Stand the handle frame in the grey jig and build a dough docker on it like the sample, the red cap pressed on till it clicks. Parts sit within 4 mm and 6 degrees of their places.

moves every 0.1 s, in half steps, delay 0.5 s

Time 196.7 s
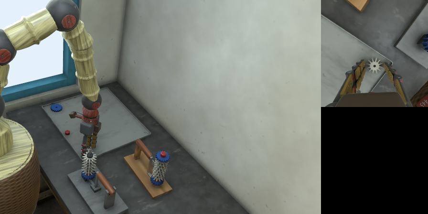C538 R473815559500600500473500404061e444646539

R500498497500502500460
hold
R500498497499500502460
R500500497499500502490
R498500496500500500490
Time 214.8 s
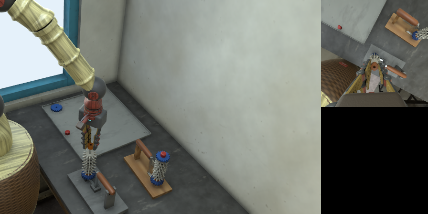C538 R480765518502600506594500465022e409618504

hold
hold
hold
Re518494503
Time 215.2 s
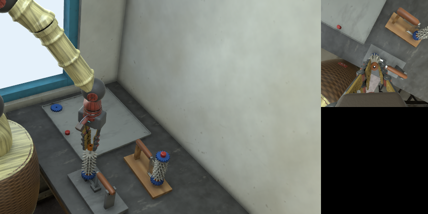C538 R480767518502600506594500465022e410619504

hold
hold
R498510499
R498522499
R498524499
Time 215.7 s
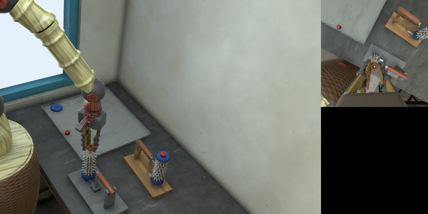C538 R480767518502600506594500465022e410619504

R498518499500500500511
hold
hold
hold
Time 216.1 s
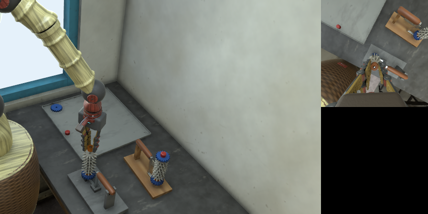C538 R480769518502600506594500465022e412619504

hold
hold
hold
hold
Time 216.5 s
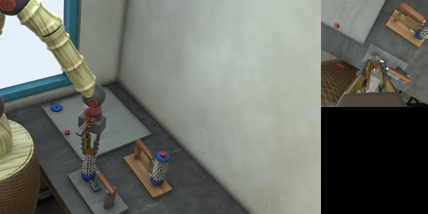C538 R480772518502600506594500465022e416620505

R498470499
R495446504500498500532
R483448532500492500500
R465476561500486500500
R457506582498480499500
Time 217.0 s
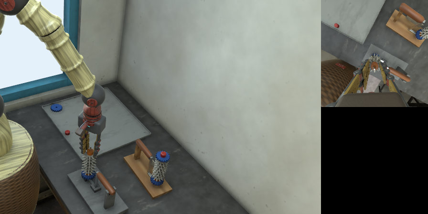C538 R480772518502600506594500465033e416620504

R455524588497476500500
R453534591499474502500
R451534593502474501500
R447534592502474501500
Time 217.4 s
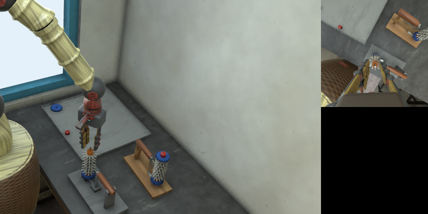C538 R479765520502600506594500467033e409618504

R449534594502474501500e526510553
R449536594502474501500
R450536595502474501500
R450536595502474501500
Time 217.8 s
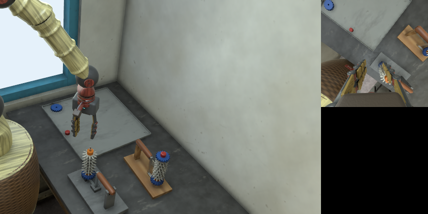C538 R471767536502600504598499480055e408618509

R449534594502474501500
R450534592502474501500
R450536592502474501500
R451536593502474501500
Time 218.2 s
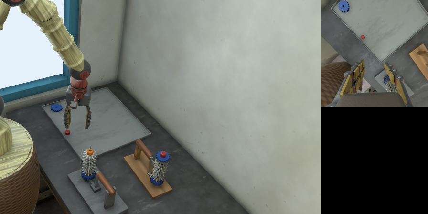C538 R459776558501600503600499500065e413621519

R450534595500474500500
R450534595500474500500
R449534594502474501500
R451534590502472501500
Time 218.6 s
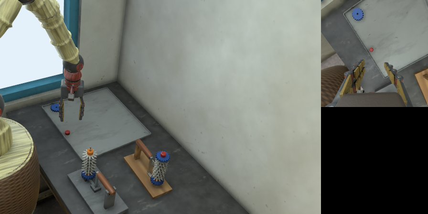C538 R449784578500600501598499519065e415626533

R455534588502474501500
R454534590502482501500
R455534588
R463536569
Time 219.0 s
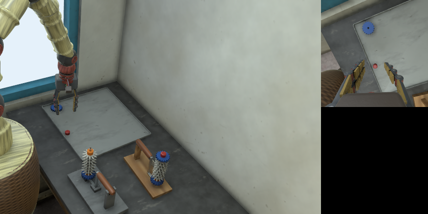C538 R439792598501600500593499537065e414633549

R476536544
R489524519
hold
hold
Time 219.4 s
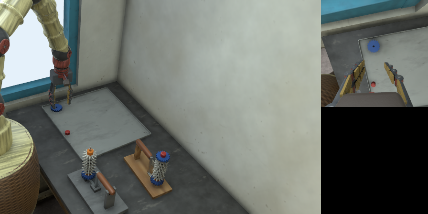C538 R429799617500600499586500552065e411641564

hold
hold
hold
R493512495
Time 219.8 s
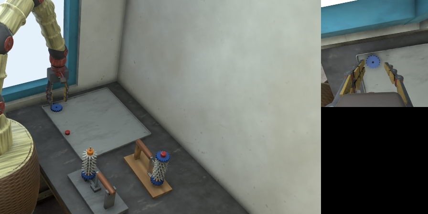C538 R424806628500600499585500552065e409649573

R490526493500502500500
R491536491
R497532498
R500524497
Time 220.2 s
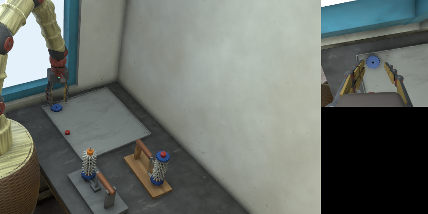C538 R424806628500600500585500552065e409649573

R501514498
hold
hold
hold
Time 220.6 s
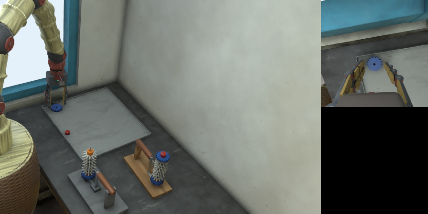C538 R422810628500600500586500552065e409652576

R498498496500500500460
R500498497500500500460
R500498497500500500460
hold
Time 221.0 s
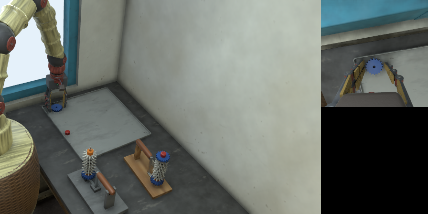C538 R422816628500600500586500552065e409655578

hold
R498498496500500500460
R498498496499500502460
R498500496499500502490
R500500497500500500490
